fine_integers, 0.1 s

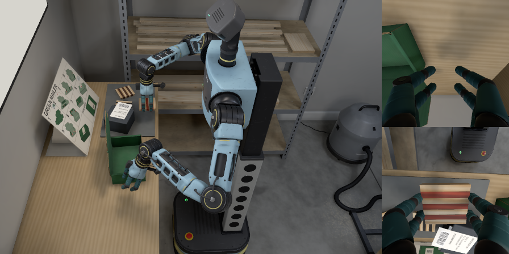R 365 -269 107, 0 0 -100, -5 100 0, 78, tips 18 -47 131, 19 47 131, -19 47 131, -19 -47 131. L 432 237 125, 42 0 -91, 0 100 0, 35, tips 19 25 131, 19 -26 131, -19 -25 131, -19 26 131. Base. Camera 320 1122 1324, -10 -70 -70, -100 7 6
36485,-26939,10698,-738,31397,-15,7800,1835,-4692,13105,1857,4727,13117,-1857,4735,13122,-1857,-4703,13135,43211,23662,12494,58,27100,14,3482,1886,2538,13120,1857,-2564,13082,-1857,-2543,13103,-1857,2565,13065,0,0,0

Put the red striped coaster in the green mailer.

37370,-19781,12295,-932,31408,-8,6304,1834,-3048,13047,1857,1927,12916,-1857,2106,12924,-1857,-2137,12949,43210,23655,12487,59,27097,-9,3517,1885,2556,13124,1857,-2500,13070,-1857,-2497,13094,-1857,2573,13059,-4,25,2
